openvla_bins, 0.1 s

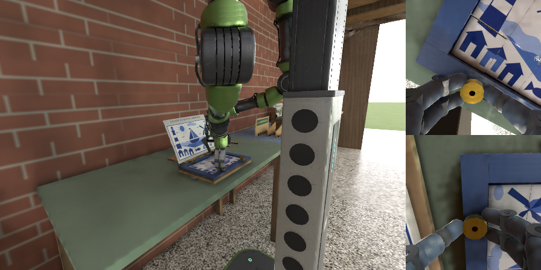R 56 91 1061, 4 98 20, 80 9 -60, 19, tips 0 -19 145, 12 18 146, -12 17 146. L 82 136 803, 3 98 21, 25 -21 95, 17, tips 0 18 145, 12 -16 146, -12 -16 146. Base. Camera 358, -3 -98 -21

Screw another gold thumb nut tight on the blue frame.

128 128 128 128 128 128 4 128 132 126 128 126 127 128 126 127 128 129 128 128 128 128 4 128 128 128 128 128 128 128 128 128 128 128 128
